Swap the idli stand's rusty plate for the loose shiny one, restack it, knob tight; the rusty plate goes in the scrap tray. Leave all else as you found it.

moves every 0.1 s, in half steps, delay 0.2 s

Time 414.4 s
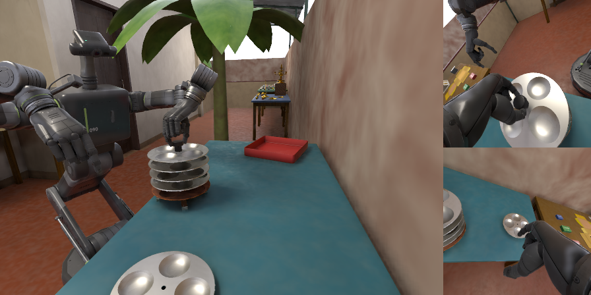C517 R420546379512598517580500440056t515498624i515595625m506544574r490540566l478539559e317516391 L463550436499600501580500560018t515477624i515432625m507456573r490459565l479461558e460521517

L500498503499436498500i502519494m500500497r500500497l501500498e537502567
L501498504500408500500t501480495m500500497r500500497l500500498
L501498504500402500500m500500497r500500497l500500498
L502498503498400501500
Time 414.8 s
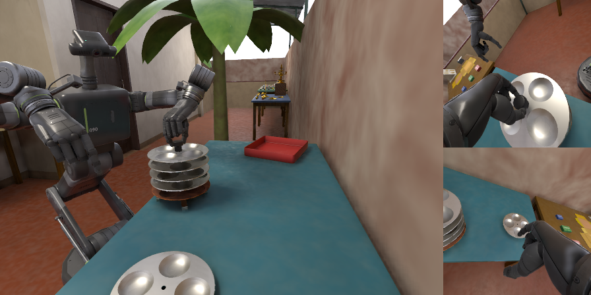C517 R420546379512598517580500440056t515498624i515595625m506544574r490540566l478539559e317515391 L463550436500600501560499580017t515476624i515433625m507456569r490460561l479461556e465521528

L500498503499400498500m500500497r500499497l500499498e508454541
L500498503499400498500
L500498503500400500500m500500497l500499498
L501498504498398501500e485474474
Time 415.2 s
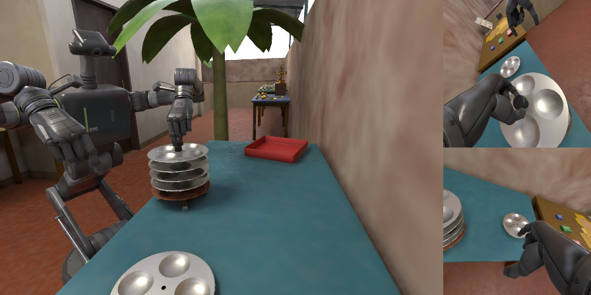C517 R420546379512598517580500440056t515498624i515595625m506544574r490540566l478539559e317516391 L463550436500600501495499600017t514476624i515433625m507456565r491459558l479460553e468513537

L500498503498394501500t503481495m500499498r499499499l500499499
L500498503500388500500
L500498503500382500500
L500498503500380500500e440468410
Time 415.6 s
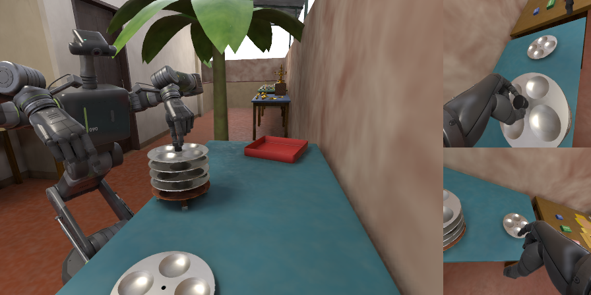C517 R420546379512598517580500440056t515498624i515595625m506544574r490540566l478539559e317516391 L463550436499600500430500572017t514476624i515433625m507456563r490458557l478459552e463507529

L500498503500380500500
L500498503502378499500e421494397
L497498502500394500500t502487497i502512497r500499499
L497498502500434500500t501497500i500503500r500499500
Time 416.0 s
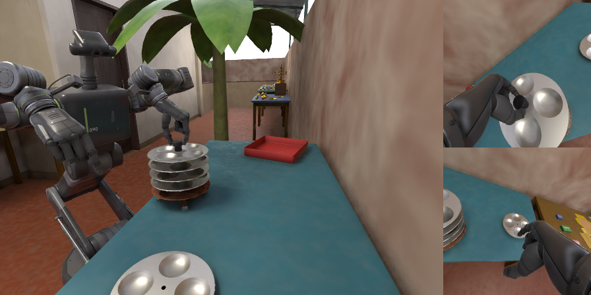C517 R420546379512598517580500440056t515498624i515595625m506544574r490540566l478539559e317516391 L463550436500600499400500497018t514476624i515433625m507455563r490458557l478459551e451504511

L498500504501474502500t501501500i500499500r500501500
L498500504501496502500t501502500i500499500r500501500
L497500502501516502500t501502500i500499500
L498498501498558501500t501502500i500498500
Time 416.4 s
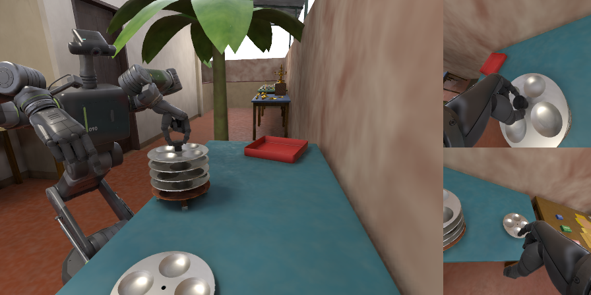C517 R420546379512598517580500440056t515498624i515595625m506544574r490540566l478539559e317515391 L463550436501600500409500458020t513478624i515431625m507455563r490458556l478459551e445505505

L500498503498596501500t501504500i500495500m500501503r500501502l500501501e561486575
L501498504498616501500i501495500m500501507r500501504l500501504
L499498506500616500500m499501509l500501503e562506591
L500496503500618500500r500500506l501502503
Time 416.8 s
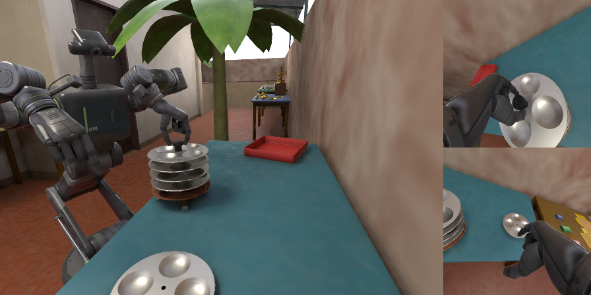C517 R420546379512598517580500440056t515498624i515595625m506544574r490540566l478539559e317516391 L463550436500600500400500503025t514481624i515427625m507456564r490459557l478459552e455503517

L498498501500618500500m500500505l501501504e547528577
L498496501498614501500m500500503r500500504l501501504
L500496503500610503500
L501498504500604503500r500500502l500500502
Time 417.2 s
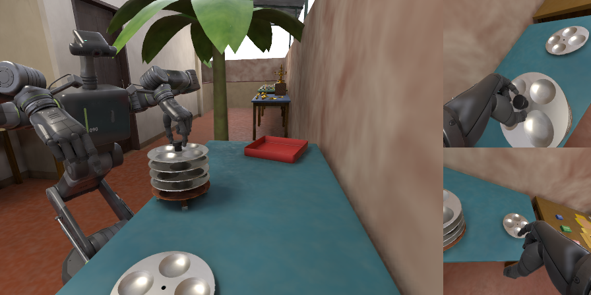C517 R420546379512598517580500440056t515498624i515595625m506544574r490540566l478539559e317516391 L463550436501600501434500575027t515482624i515424625m506457573r490460564l479461557e465508533

L501498502498600501500
L501498502498600501500
L501498502498600501500
L500498503498600501500
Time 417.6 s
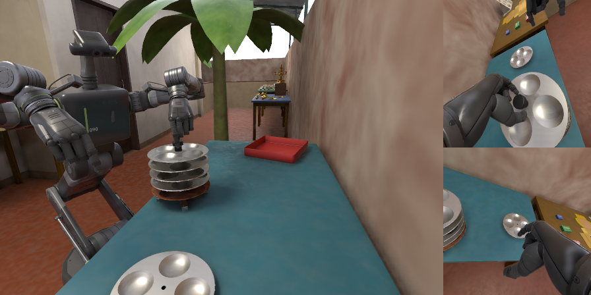C517 R420546379512598517580500440056t515498624i515595625m506544574r490540566l478539559e317516391 L463550436500600501500499600027t515482624i515424625m506457574r490460566l478461560e468518535

L498498501500602500500
L498498501500600500500t500498500i499502500
L497498502497568500500t500495500i499505500
L498498504497532500500i500505500
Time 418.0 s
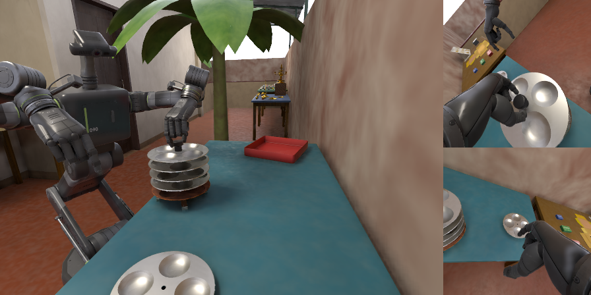C517 R420546379512598517580500440056t515498624i515595625m506544574r490540566l478539559e317516391 L463550436499600501565500576027t515482624i515424625m506457574r490460566l478461560e462522521

Lt500496500i500505500
Lt500501500i500505500
Lt501497499i501504499
Lt501489498i501512497m500500497r500500497l501499498
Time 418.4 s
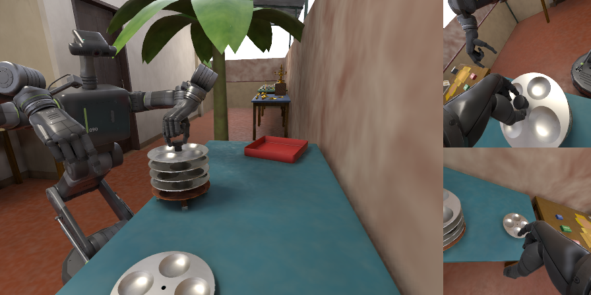C517 R420546379512598517580500440056t515498624i515595625m506544574r490540566l478539559e317516391 L463550436499600500580501560020t515478624i515429625m506457574r490460566l478461560e460522517

Lt502481496i503518495
L501498504502482499500t501481496i502518495m500500497r500500497l501500497
L501498504502446499500t501480495i502518495m500500497r500500497l501500498e531504555
L501498504500416500500m500500497r500500497l500500498
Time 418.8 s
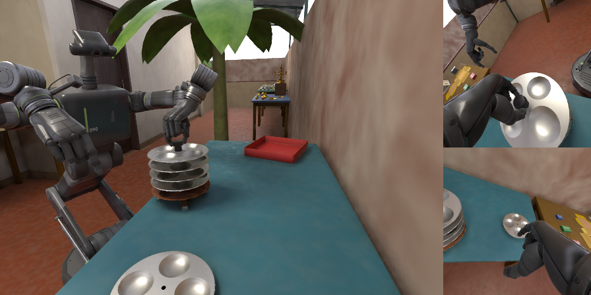C517 R420546379512598517580500440056t515498624i515595625m506544574r490540566l478539559e317516391 L463550436500600500580500561017t515476624i516433625m506457571r490459564l479460558e460522518

L501498504497400500500m500500497r500500497l500500498
L501498504497396500500i503519494m500500497r500500497l500500498e526476565
L500498503500396500500
L500498503500398500500t503482495m500500497r500499497l500499498
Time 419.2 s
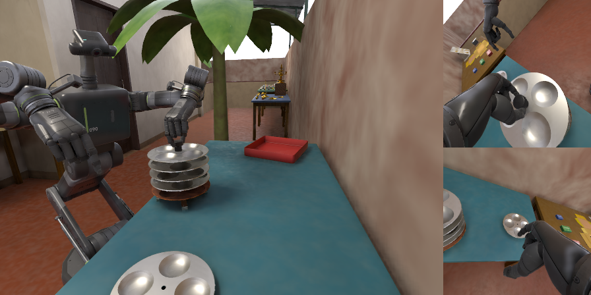C517 R420546379512598517580500440056t515498624i515595625m506544574r490540566l478539559e317516391 L463550436500600500534500594017t514476624i515432625m506456568r490460560l479460555e468521533

L500498503500398500500
L500498503498396501500
L500498503498392501500m500499498r500499499l500499498
L500498503500386500500
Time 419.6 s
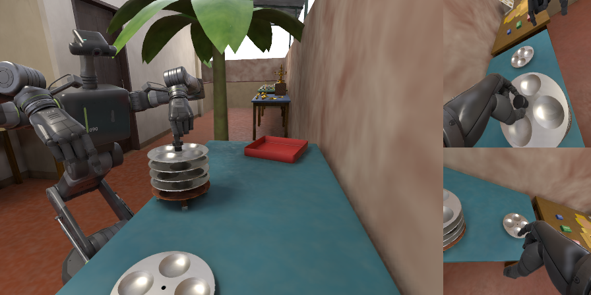C517 R420546379512598517580500440056t515498624i515595625m506544574r490540566l478539559e317516391 L463550436500600500464499593017t514476624i515432625m506456565r490459557l478459553e467512535

L498498501502382499500
L498498501502380499500m500499499r499499499
L500498503500380500500e434484402
L500498503500378500500e423488400
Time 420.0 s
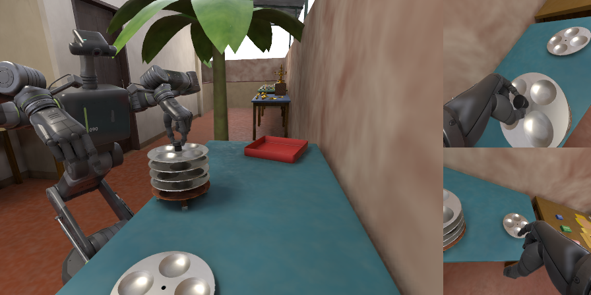C517 R420546379512598517580500440056t515498624i515595625m506544574r490540566l478539559e317516391 L463550436500600500408500540017t514476624i515433625m506455563r490458557l478459551e459506521

L497498502500390500500t503486497i502513497
L497498502500428500500t501496499i500503499
Lt501500500i500499500
Lt501502500i500499500
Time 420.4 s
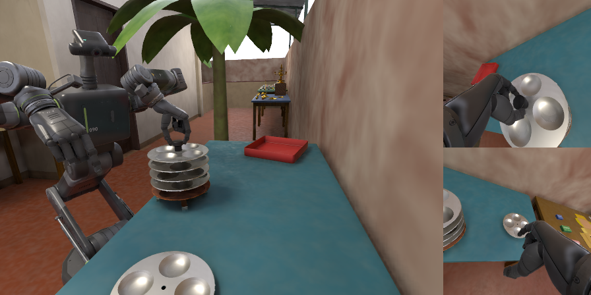C517 R420546379512598517580500440056t515498624i515595625m506544574r490540566l478539559e317516391 L463550436501600499407500464018t513476624i515432625m506455562r490457556l478459551e446506505

L498498504501512502500t501502500i500499500
L498498501501552502500t501502500i500498500e529490536
L500498503500592500500t500504500i500496500
L499498506498614501500t500503500e567490590
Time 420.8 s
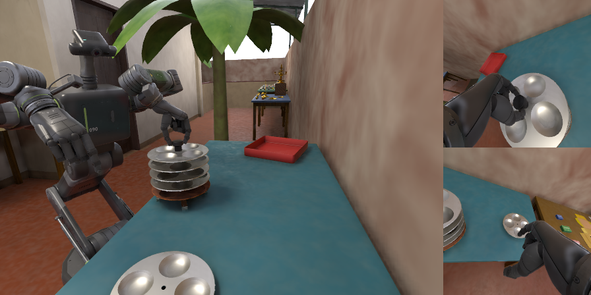C517 R420546379512598517580500440056t515498624i515595625m506544574r490540566l478539559e317516391 L463550436500600500406500465022t514479624i515430625m506455562r490457556l478459551e448505508

L499498506498618501500t501502500i500497500m500501504r500500502l500501501
L500498503498618501500i500498500m500502507r500502506l501502505
L498498501500618500500m500501508r500501505l500501504e550532580
L498498501500614500500i500499500m500501507l500501503
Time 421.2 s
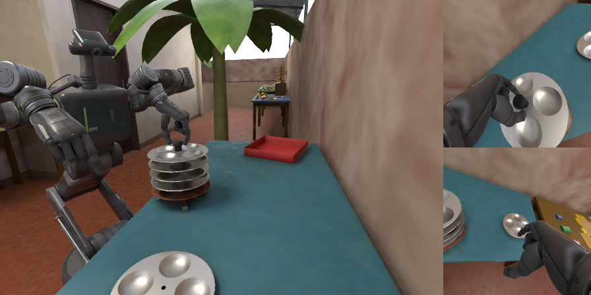C517 R420546379512598517580500440056t515498624i515595625m506544574r490540566l478539559e317516391 L463550436500600500409500541026t514482624i515426625m506455564r490458557l478459552e461505526

L501496502498610501500m500500505r500502503l500500502
L501496502498604501500r500502504
L501498502498600501500l501500502e512546509
L500498503500600503500m500500501
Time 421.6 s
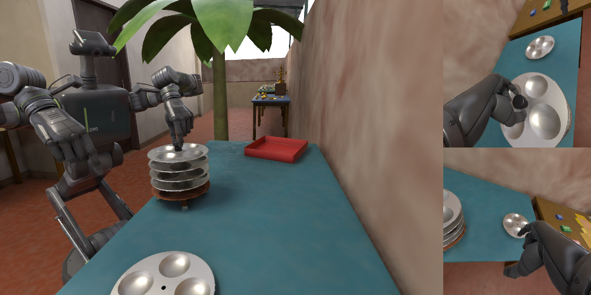C517 R420546379512598517580500440056t515498624i515595625m506544574r490540566l478539559e317516391 L463550436500600501465500594026t515482624i515425625m506457573r490460563l478460556e468514536

L501498502500602503500r500499501l501500502
L500498503498604501500r500499501
L500498503499604498500
L498498504499600498500t500499500i500501500l500500501
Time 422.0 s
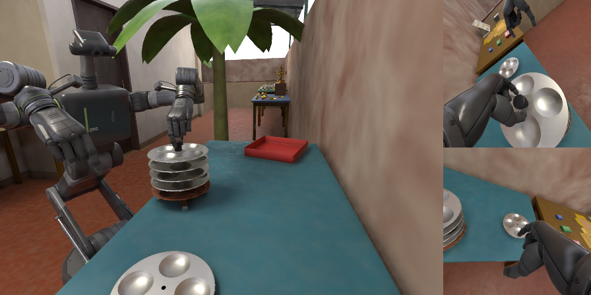C517 R420546379512598517580500440056t515498624i515595625m506544574r490540566l478539559e317516391 L463550436499600501534500594026t515482624i515425625m506457574r490460566l479461558e466522530

L497498502498568501500t500496500i500504500
L500498503500530500500
Lt500496500i500504500
Lt500497500i500504500
